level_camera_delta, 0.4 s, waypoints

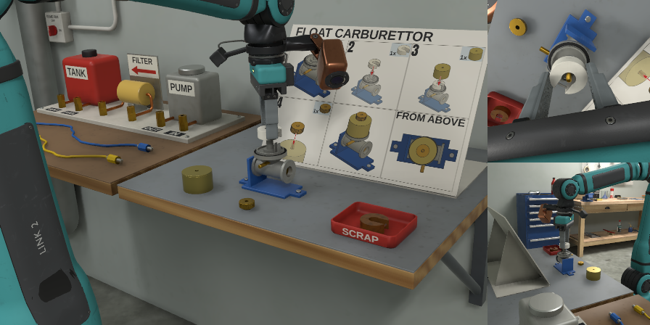R 28 312 1030, 0 100 0, -13 0 99, 43. Camera 1231, -2 34 94, 100 6 0

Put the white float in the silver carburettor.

R500512500500501500494
